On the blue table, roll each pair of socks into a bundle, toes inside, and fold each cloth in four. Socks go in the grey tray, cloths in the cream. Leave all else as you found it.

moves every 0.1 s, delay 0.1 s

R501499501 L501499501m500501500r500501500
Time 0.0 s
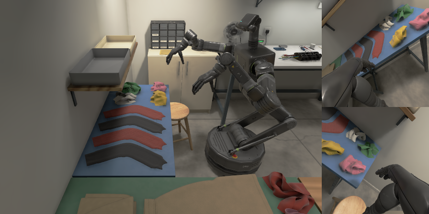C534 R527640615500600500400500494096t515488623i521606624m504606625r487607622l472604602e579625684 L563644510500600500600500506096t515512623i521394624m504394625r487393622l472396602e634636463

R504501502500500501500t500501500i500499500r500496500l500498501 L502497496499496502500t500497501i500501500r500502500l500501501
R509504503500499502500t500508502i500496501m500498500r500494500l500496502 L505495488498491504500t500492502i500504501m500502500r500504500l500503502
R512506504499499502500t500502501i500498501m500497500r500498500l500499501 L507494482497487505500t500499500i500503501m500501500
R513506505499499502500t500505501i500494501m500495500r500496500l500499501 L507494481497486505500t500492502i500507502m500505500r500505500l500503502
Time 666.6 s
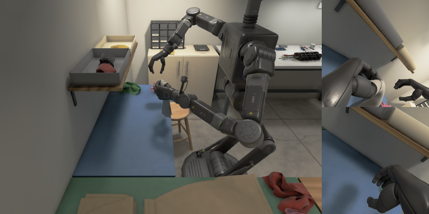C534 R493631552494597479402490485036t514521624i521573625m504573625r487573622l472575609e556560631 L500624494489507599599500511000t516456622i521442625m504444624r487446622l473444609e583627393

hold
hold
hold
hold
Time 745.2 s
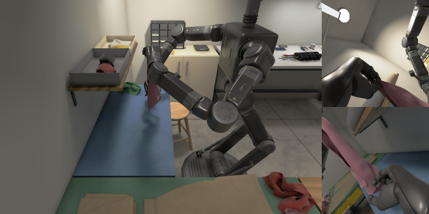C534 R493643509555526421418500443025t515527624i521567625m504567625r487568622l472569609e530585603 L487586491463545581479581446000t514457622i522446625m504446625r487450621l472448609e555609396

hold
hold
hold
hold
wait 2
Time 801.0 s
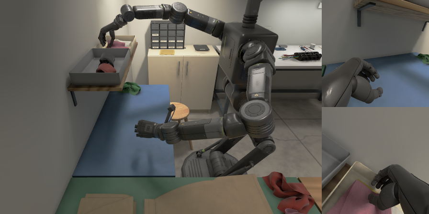C534 R418587551480598501402480502022t515529624i521565625m504565625r488566622l472567610e525548579 L482654437493568573598520491023t515472624i521435625m504434625r487434621l472432609e577597378

R514476514499498502500i500501500e513481520
R517472517499498502500
R519473518500498502500t500499500m500501500r500501500l500501500
R521480521
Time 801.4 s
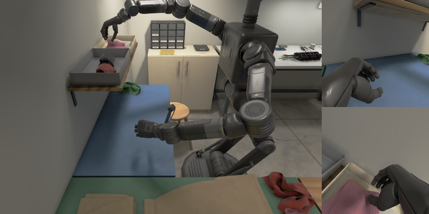C534 R423578555476597500403476500024t515527624i521566625m504566625r488567622l472569610e531540587 L482654437493568573598520491023t515472624i521435625m504434625r487434621l472432609e577597378

R523488526500499499500i500501500
R525492528500498498500
R525492529500498498500
R525492529500498498500e521495527
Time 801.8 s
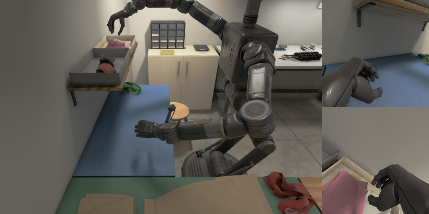C534 R431572564476597500403476498025t515527624i521567625m504567625r488568622l472569610e539536600 L482654437493568573598520491023t515472624i521435625m504434625r487434621l472432609e577597379

R526492529500498498500l501501500
R526491528500498498500
R523492526500498498500
R515495516
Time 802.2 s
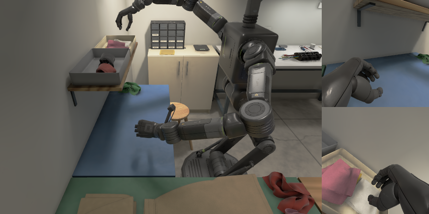C534 R443568577479598499402479495026t515527624i521567625m504567625r488568622l473570610e548534613 L482654437493568573598520491023t515472624i521435625m504434625r487434621l472432609e577597379

hold
R501499500500500499500
hold
hold
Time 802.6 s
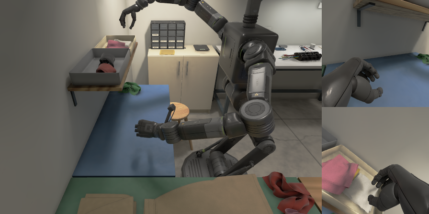C534 R446567581480598499402480494026t515527624i521567625m504567625r488568622l473570610e551535616 L482654437493568573598520491023t515472624i521435625m504434625r487434621l472432609e577597379

R499506492500500501500
R496513483500500502500
R494516479500500503500e493499491
R494515479499500503500
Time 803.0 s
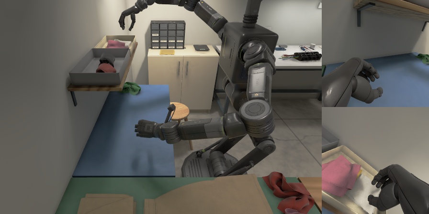C534 R445570578479598499402479494026t515527624i521567625m504567625r488568622l473570610e550535615 L482653437493568573597520491023t515472624i521435625m504434625r487434621l472432609e577597379

R495514478499500503500
R496515480500500503500e490508495
R498517487500500503500e491511499
R499518495
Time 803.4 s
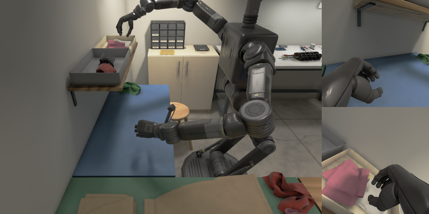C534 R442577568475597498403475494026t515527624i521567625m504567625r488568622l473570610e546536611 L482654437493568573598520491023t515472624i521435625m504434625r487434621l472432609e577597378

R501518497
R501518498500500501500
R500515499
R500510500
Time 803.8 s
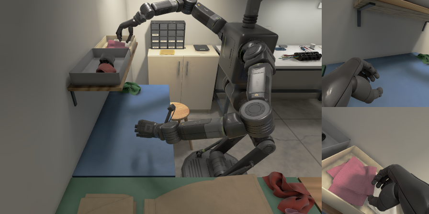C534 R441585566474596498404473494026t515527624i521567625m504567625r488568622l473570610e544540612 L482654437493568573598520491023t515472624i521435625m504434625r487434621l472432609e577597378

R500507501
R499506501
R496504501
R494501500
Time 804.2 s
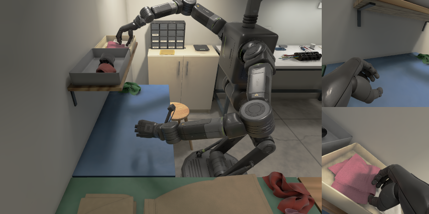C534 R441590566473596498404473494026t515527624i521567625m504567625r488568622l473570610e543542612 L482654437493568573598520491023t515472624i521435625m504434625r487434621l472432609e577597378

R496499500
hold
hold
hold
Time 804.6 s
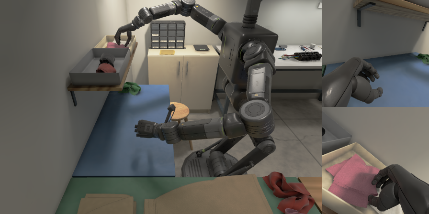C534 R439590565473596498404473494026t515527624i521567625m504567625r488568622l473570610e542542611 L482654437493568573598520491023t515472624i521435625m504434625r487434621l472432609e577597378

R502499502499500505500
R503499502499500510500r500499500l500499500e506509513
R505499502499500512500t501504500i499498500m500499500r500494500l500494500
R504499502499500511500t500501500i500499500r500499500l500499500
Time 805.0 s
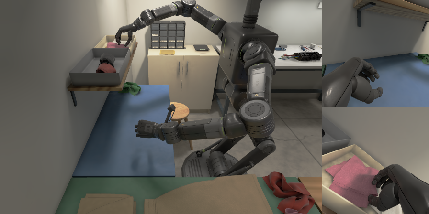C534 R439590565466594498406466494026t515527624i521567625m504567625r488568622l473570610e543544613 L482654437493568573598520491023t515472624i521435625m504434625r487434621l472432609e577597378

R500499501500500507500t501503500i500499500r500496500l500495500
R497500500t500499500m500499500r500502500l500502500
R495499499500500500500
R495499500t500501500i500498500m500498500r500501500l500501500
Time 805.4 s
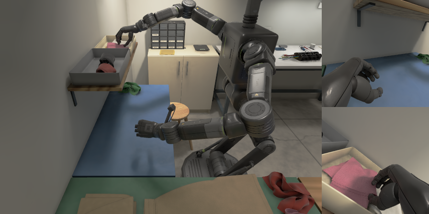C534 R438590566456590498410456494022t515529624i521566625m504566625r487564622l473566610e544547616 L482653437493568573598520491023t515472624i521435625m504434625r487434621l472432609e577597378

Rt500503500i500499500m500499500r500496500l500496500
Rt501509498i500496499m500498499r500495500
Rt501514496i499493498m500497499r500495500l500496500
R502499501500500499500m500496499l500497500
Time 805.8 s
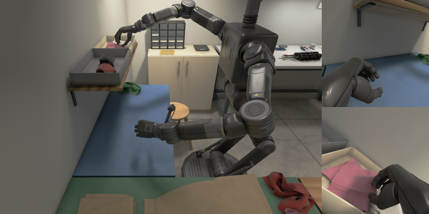C534 R437590565457590497410457494015t515533623i521564625m504564625r487562622l473564610e543547615 L482654437493568573598520491023t515472624i521435625m504434625r487434621l472432609e577597378

R503500501
Ri500498500r500499500
R502500501500500499500t500502500m500499500r500499500l500499500
Rt500502500i500498500m500499500r500498500l500499500
